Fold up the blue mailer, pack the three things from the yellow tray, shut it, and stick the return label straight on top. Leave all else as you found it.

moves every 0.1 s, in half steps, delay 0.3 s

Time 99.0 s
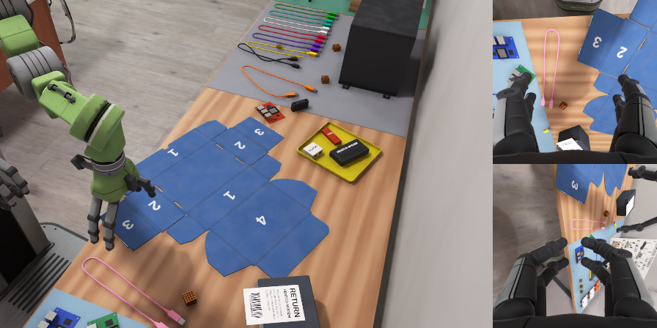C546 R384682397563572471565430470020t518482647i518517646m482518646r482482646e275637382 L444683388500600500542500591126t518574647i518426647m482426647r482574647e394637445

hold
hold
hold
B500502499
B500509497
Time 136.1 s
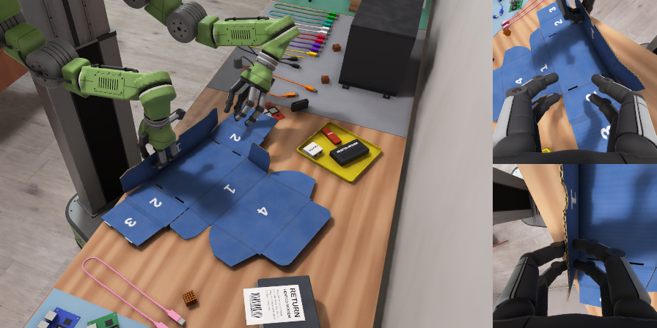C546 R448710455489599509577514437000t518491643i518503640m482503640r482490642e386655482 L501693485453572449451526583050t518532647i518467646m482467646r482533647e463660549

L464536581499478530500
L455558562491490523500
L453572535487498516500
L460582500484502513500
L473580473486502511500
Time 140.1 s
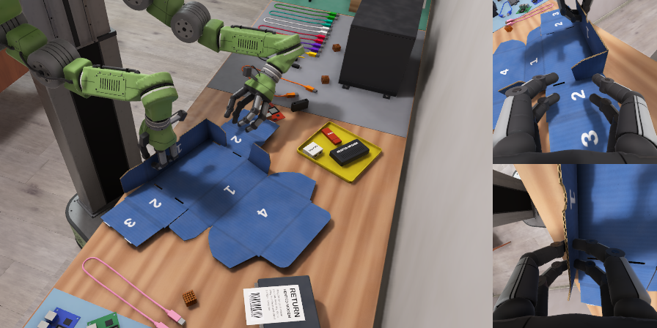C546 R449710453488599510574515435000t518490643i518503640m482503641r482491643e387654482 L502703489445562444448527581051t518534647i518467646m482467646r482533647e465661552

R487488493507502493500 L499472499473544453500
R496492496507500496500 L500472497473544453500
L501472499472546455500
R500500500500500500500 L506472506470546456500e494494503
L511472517470542459500e496486507
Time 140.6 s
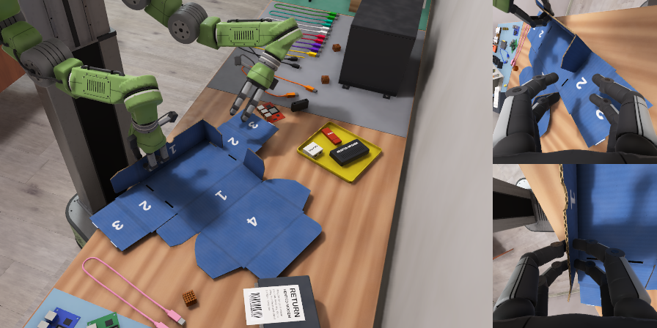C546 R444707451493599515571515431000t518490643i518503640m482503641r482491643e383653482 L502696489452571449503559580051t518534647i518467646m482467646r482533647e463662551

L528478551473528476500
L545488582477516494500
L555504595482506507500
L551520588486502511500
L527552555491500508500
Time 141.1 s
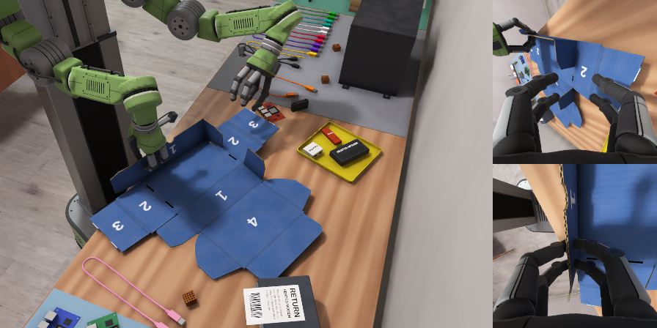C546 R444707450493599516571516431000t518490643i518503640m482503641r482491643e384653481 L509689498457571445548570553051t518534647i518467646m482467646r482533647e463658555

L504572521497500506500
R497500500501500499500 L494554503501500501500
hold
hold
Ri500475483
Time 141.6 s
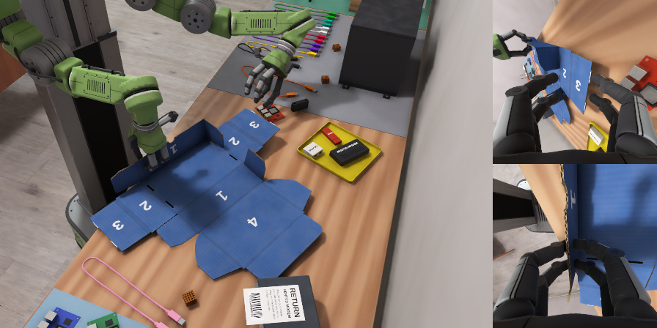C546 R445707450493599516571516431000t518490643i518503640m482503641r482491643e384653481 L516701511451563440543577546051t518534647i518467646m482467646r482533647e470659558

hold
hold
R496498501
R493498504
hold
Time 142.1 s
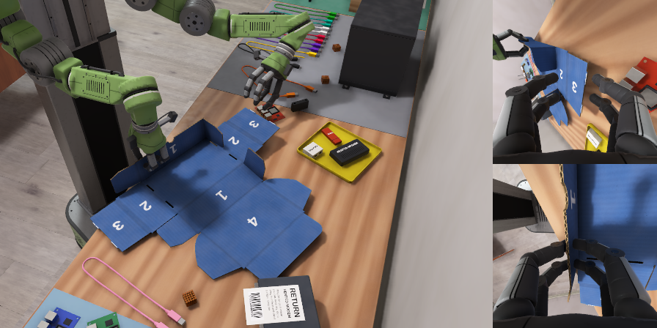C546 R445707450494599516571516431000t518490643i518503640m482503641r482491643e384653481 L515701511452564440544577547051t518534647i518467646m482467646r482533647e469659558

R496500501
hold
hold
R497498500 L492524489501502499500
L483544477e489526491
L465536462e475522491
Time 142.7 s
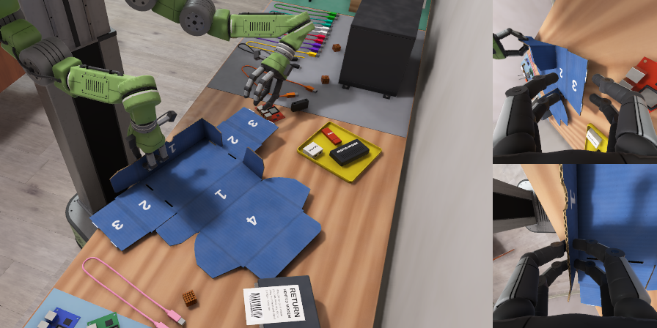C546 R444707451494599516571516431000t518490643i518503640m482503641r482491643e383653482 L515701511452564440544577547051t518534647i518467646m482467646r482533647e469659558

R497500500 L452510452497500500500e463516491
R499504501500500500500 L453482462494500503500e469508494
R497512503497500503500 L460462474494500506500
R500518503496500504500 L456450467491500508500
R501522504496500504500 L442450453490502510500
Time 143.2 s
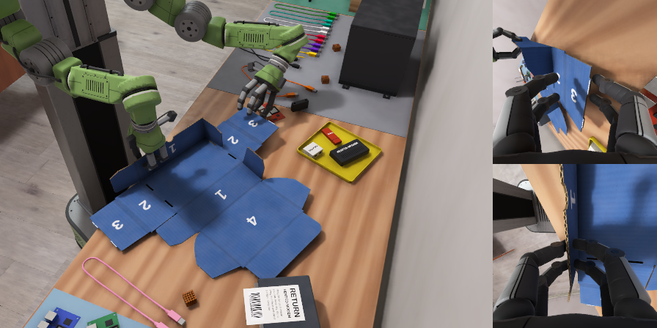C546 R444708451493599516571516431000t518490643i518503640m482503641r482491643e383653482 L508707502451564441544577546051t518534647i518467646m482467646r482533647e463664556

R501520504496500504500 L434450442490502510500t500499500
R499524504496500504500 L429454435489500511500
R499524504i500476485m500476484 L429462429487500513500
L439466436487502513500t500498499
L489454480491500508500
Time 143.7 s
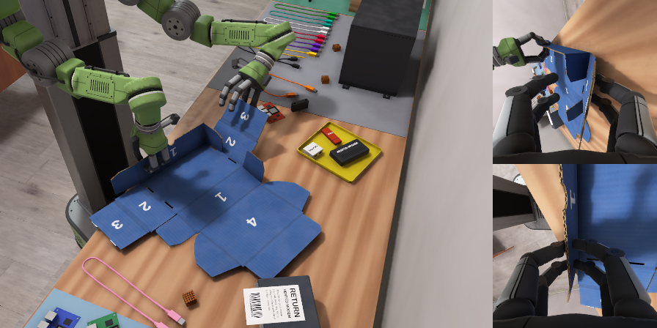C546 R444710451490599511570515431000t518490643i518502640m482503640r482490643e384654482 L494695490446556437539583540051t518534647i518467646m482467646r482533647e454662556

L542440528499498501500
L568436545506490486500
L564442538510484476500
L538464521510488482500
Lt501500501
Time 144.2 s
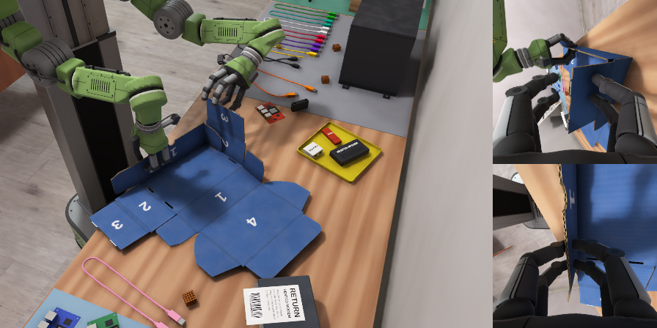C546 R445710451490599510570514430000t518490643i518502639m482503640r482490643e384654482 L488683484444548433534587535050t518533646i518467646m482467646r482533647e453660555

Lt500500501
L503502497
L503502497503498503500t500497500i500502500m500502500r500497500
L493506493518484513500t500492500i500508500m500508500r500491500
L483512489538470524500t500488500i500512500m500512500r500488500
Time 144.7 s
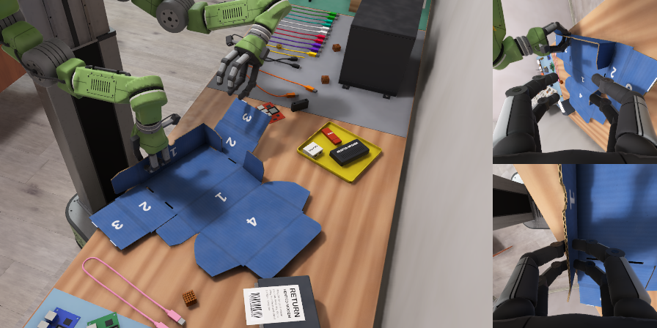C546 R445710451490599510570514430000t518490643i518502639m482503640r482490643e385654482 L497675489455558432541581543050t519533647i518467646m482467646r482533647e454656556

L479516484548462531500t500494500i500511500m500511500r500494500
L479516484552458535500t500495500i500505500m500505500r500494500
L479516484555456535500t500497499i500502499m500502499r500496499e497482489
L479518484555456535500t500491497i500509497m500509497r500488496e504492484
L479516482554456534500t500498499i500503499m500503499r500497499e509492480
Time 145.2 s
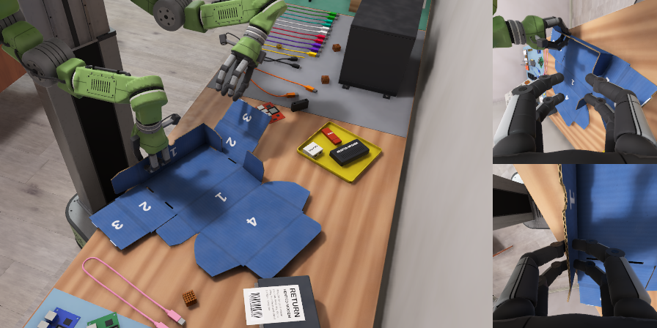C546 R445710451490599510570514430000t518490643i518502639m482503640r482490643e385654482 L494678488458567438519573566029t518522647i518477646m482477646r482523647e452654555

L479518482552456535500t500495499i500508498m500508498r500493498e513488479
L480518483555456535500t500504502i500496502m500496502r500505502
L480518483555454535500i500496502m500496502e518480473
L479518484555454535500t500504501
L476522484552458533500
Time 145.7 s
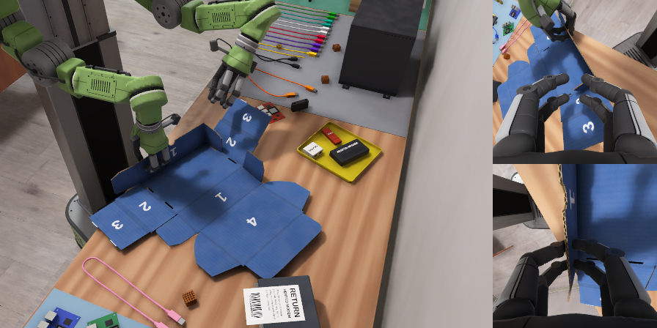C546 R445710451490599510570514430000t518490643i518502639m482503640r482490643e384654482 L487683484454579460464525590015t518516645i518485644m482485644r482515645e454649550

L455532480544466524500
L435546477532474513500
L436564481517486500500
L451572484504496493500
L470578487497500492500
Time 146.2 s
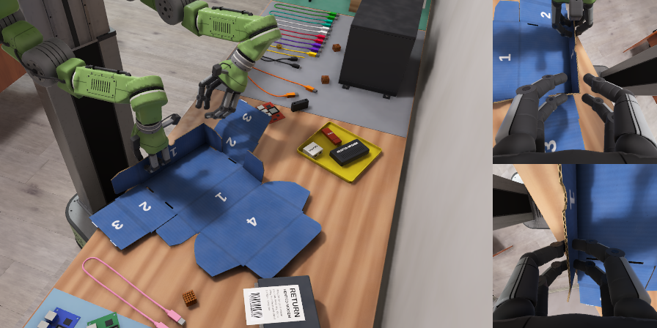C546 R445710451490599510570514430000t518490643i518502639m482503640r482490643e384654482 L479688480444579477435475572024t518520647i518480647m482480647r482520646e457644544

L486574491494502492500
L496546496
L500516497
L501502499
hold
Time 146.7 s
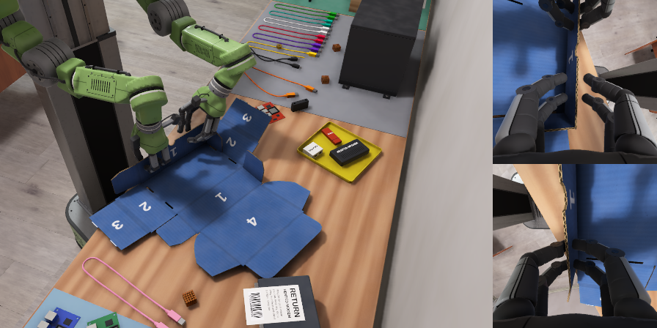C546 R445710451490599510570514430000t518490643i518502639m482503640r482490643e385654482 L468709476448583479431474567024t518520647i518480647m482480647r482520646e449657547

hold
hold
hold
L504502499
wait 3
R501500499500500500500
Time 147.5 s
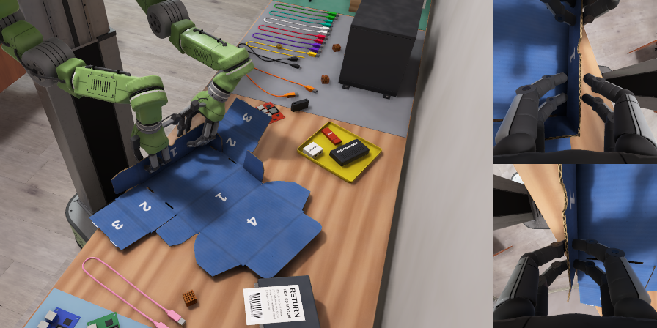C546 R445710451490599510570514430000t518490643i518502639m482503640r482490642e385654482 L468709476449583479430474567024t518520647i518480647m482480647r482520646e449657547

hold
hold
hold
hold
hold
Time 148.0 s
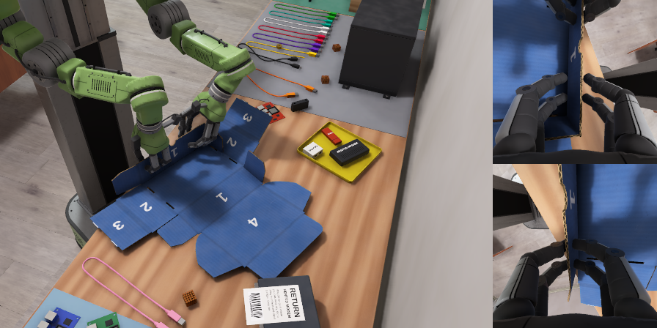C546 R445710451490599510570514430000t518490643i518503640m482503641r482491643e385654482 L469710476449583479430474567024t518520647i518480647m482480647r482520646e449657547

R499498501
Ri500475484m500475483
hold
hold
Rt501519489i500477485m500477484r500528483 L496498501500512500500t500499500i500501500m500501500r500499500
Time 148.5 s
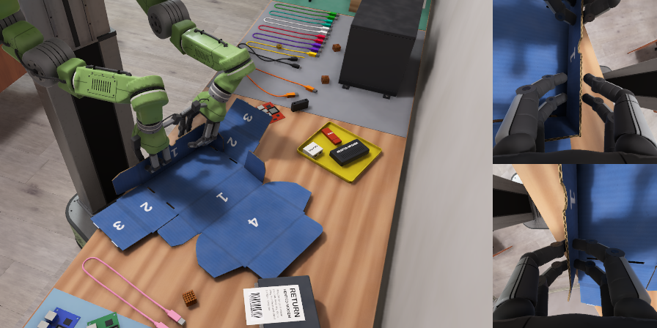C546 R445710451490599510570514430000t518490643i518503640m482503641r482491643e385653482 L468710476449583479430474567024t518520647i518480647m482480647r482520646e449657547

Rt500509496i500489494m500489494r500514494 L496498501500520500500t500495500i500505500m500505500r500495500
Rt500499500i500499500m500500501r500500501 L499498501500516500500
Ri500501500m500501500r500499500 L499500501t500495500i500505500m500505500r500495500
Rt500499499i500502500m500501500r500499499 Lt500495500i500505500m500505500r500495500
R496496501t500499499i500502500m500502499r500499499 Lt500495500i500505500m500505500r500495500
R494474500501500501500t500497500i500504501m500503500r500497500 L499500501t500495500i500505500m500505500r500495500
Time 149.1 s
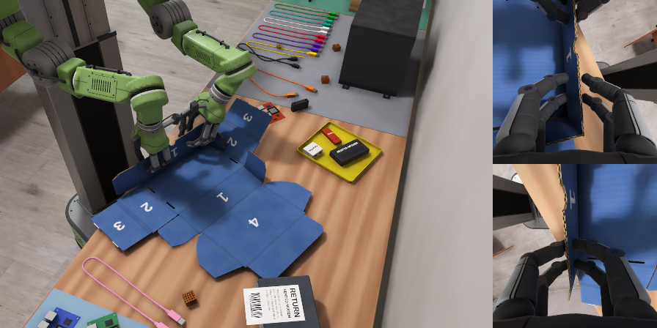C546 R445710451490599510570514430000t518489644i518503640m482504641r482490644e385653482 L468709476447583484437474573017t518516647i518484647m482484647r482517647e451656545

R492450497503500500500t500487502i500516504m500517503r500487502 Lt500495500i500505500m500505500r500495500
R490430482509502486500t500482503i500523505m500523505r500481503e492478491 L499506501t500499500i500505500m500501500r500495500
R489424463518502470500i500522504m500521504e484494484 L499510501i500505500r500495500e501504499
R487442445527502456500t501492501i500514502m500513502 L497514503t500493497i500507497m500509496r500493497
R483468438533502448500i500507501m500507501r500496501 L497514500t500481490i500522487m500526486r500478487
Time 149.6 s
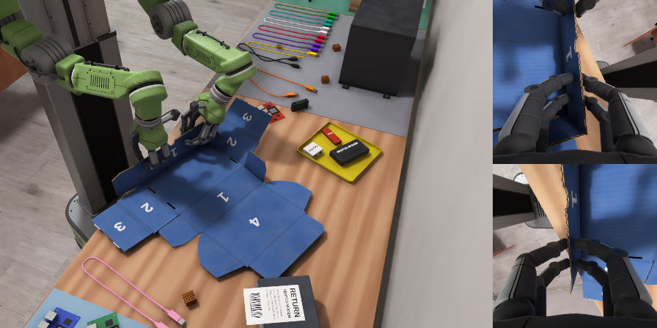C546 R445704450490599511570515431011t518483644i518509642m482510642r482484644e384650482 L468709476447583484438474574003t518510647i518490647m482489647r482510647e451656545

R469492438535504445500 L497512500500500500500t500471482i500534475m500538475r500465474
R453510439537504446500t500499500i500502500 L497508503t500468480i500536473m500539472r500462471
R432532449538502453500r500499500 Lt500470481m500538474
R418548460537500460500i500501500
R422562476535500465500
